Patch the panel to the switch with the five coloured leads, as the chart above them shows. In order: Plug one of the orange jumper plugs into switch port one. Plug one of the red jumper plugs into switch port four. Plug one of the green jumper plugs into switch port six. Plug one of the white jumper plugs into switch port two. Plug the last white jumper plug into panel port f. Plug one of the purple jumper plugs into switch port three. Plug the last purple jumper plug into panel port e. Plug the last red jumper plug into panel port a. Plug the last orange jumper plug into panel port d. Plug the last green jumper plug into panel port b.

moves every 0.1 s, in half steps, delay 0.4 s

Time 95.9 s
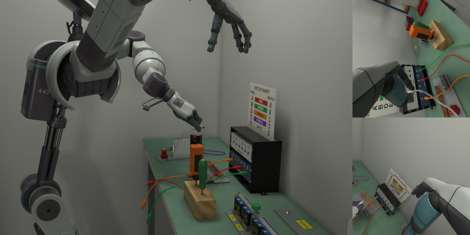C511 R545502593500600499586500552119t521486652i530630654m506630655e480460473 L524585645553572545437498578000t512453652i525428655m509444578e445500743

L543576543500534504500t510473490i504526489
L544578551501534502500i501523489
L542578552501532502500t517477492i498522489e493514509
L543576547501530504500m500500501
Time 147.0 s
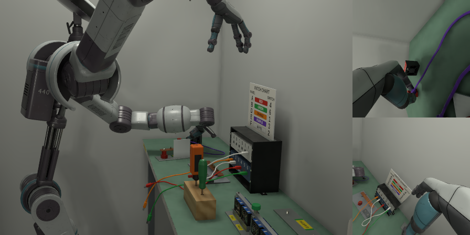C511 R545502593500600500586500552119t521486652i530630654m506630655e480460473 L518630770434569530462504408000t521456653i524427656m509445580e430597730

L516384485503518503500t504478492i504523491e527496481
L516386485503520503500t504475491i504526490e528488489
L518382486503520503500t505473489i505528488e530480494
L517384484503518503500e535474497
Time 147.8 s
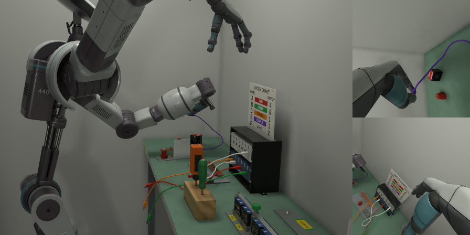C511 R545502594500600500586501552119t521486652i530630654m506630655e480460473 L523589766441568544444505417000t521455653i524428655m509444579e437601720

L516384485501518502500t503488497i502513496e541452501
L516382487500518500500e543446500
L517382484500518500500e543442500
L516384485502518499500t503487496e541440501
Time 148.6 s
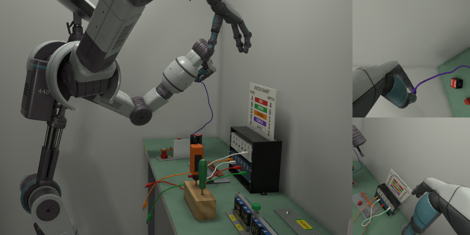C511 R545502593500600500586501552119t521486652i530630654m506630655e480460473 L530542761454567559425505435000t522456653i524427656m509444578e454583720

L476458434500522500500t503481493i503521492e538528429
L461484414502524499500t503482494i503519493e538554401
L451508399502524499500t503481493i504521492e531572380
L444514393502524499500t503478492i504523491e525570369
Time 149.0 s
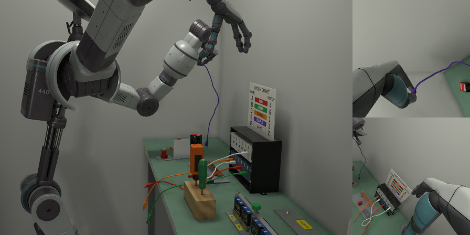C511 R545502594500600500586501552119t521486652i530630654m506630655e480460473 L533521756463567564416506446000t522456653i524427656m509444579e462572718

L440518393500522500500t504475491i505526490e521560364
L440520395501522502500t504473489i505528488e518552361
L441524397499522503500e511546362
L445526395499524503500i500529487e504540365
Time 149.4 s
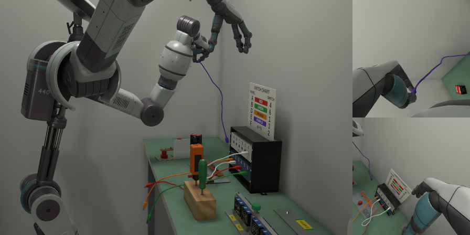C511 R545502593500600500586501552119t521486652i530630654m506630655e480460473 L525518739476567570408507462000t522456653i524428656m509444579e469581700

L456534397498524501500t507474490i505528488e490540379
L469548401498526501500e474550398
L482562406498528501500e458562428
L492574411498530501500e444570458
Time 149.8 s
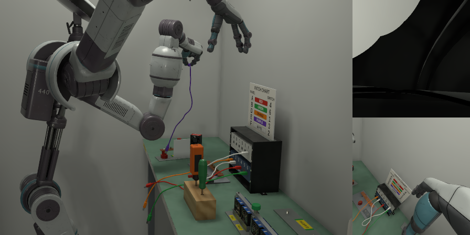C511 R545502593500600499586501552119t521486652i530630654m506630655e480460473 L514522719489567574403508478000t520455653i524428655m509444579e472592673

L500582414498532501500e434576486
L504582412498532501500e425576513
L504584412498534501500e421574538
L504584412498534501500e417568561
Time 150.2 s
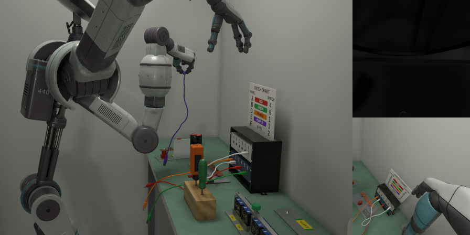C511 R545502593500600500586500552119t521486652i530630654m506630655e480460473 L509532699504566575400508498000t521456653i524428655m509444579e468602652

L502588415496534501500e414562576
L504586414496534500500e416550586
L504586414496536500500e417540594
L504588412496536501500e421528603
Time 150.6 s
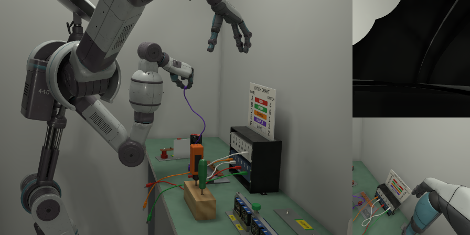C511 R545502593500600500586500552119t521486652i530630654m506630655e480460473 L511548681521566572402509520000t522456653i524428655m509444579e453617654

L504586414496536501500e426512610
L507588420494536502500e430498616
L517588435494536502500e436488620
L530588451494538502500e437492594
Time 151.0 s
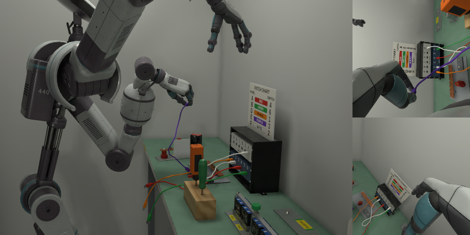C511 R545502593500600500586500552119t521486652i530630654m506630655e480460473 L513564664537566566410509542000t522456653i524428655m509444579e437628670

L546586471494540502500e434500567
L557586486492540501500
L565582495494540500500
L566584499494542502500
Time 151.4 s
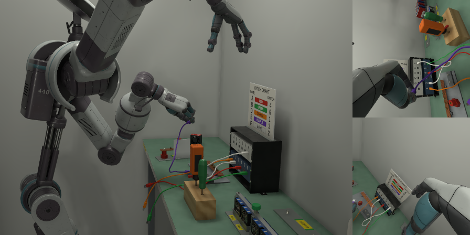C511 R545502593500600500586500552119t521486652i530630654m506630655e480460473 L516580648551566555422509562000t522456653i524428655m509444579e424627692

L568582503496542501500
L568584503496540501500
L568582503496538501500
L566576504494534502500
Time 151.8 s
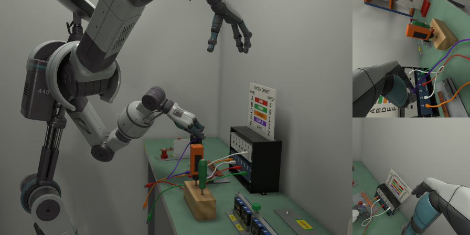C511 R545502593500600500586500552119t521486652i530630654m506630655e480460473 L528596645563568538441510580000t522456653i524428655m509444579e413627704

L563566507496526501500
L557558507496518501500e524482512
L552546507498512501500e524488501
L544538508
